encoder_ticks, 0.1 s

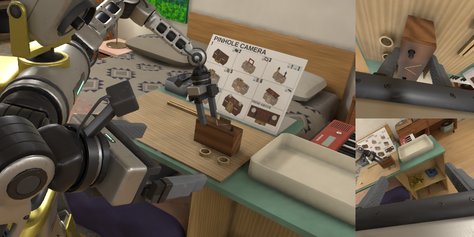R joints -11 61 75 120 -56 90 -6, 291 -366 410, 68 66 -33, 65 -74 -15, 110. L joints -41 118 12 97 -56 40 145, 461 393 98, 27 -22 -94, 64 77 0, 55. Torso joints 449. Base. Camera 271 -811 684, 6 89 -44, 100 -3 9
1917,2747,2905,3411,1413,3076,1979,110,1586,3394,2189,3150,1415,2501,3703,55,449,0,0,2048

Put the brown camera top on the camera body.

1917,2747,2905,3411,1413,3075,1979,110,1585,3394,2189,3150,1414,2500,3704,67,449,0,0,2048
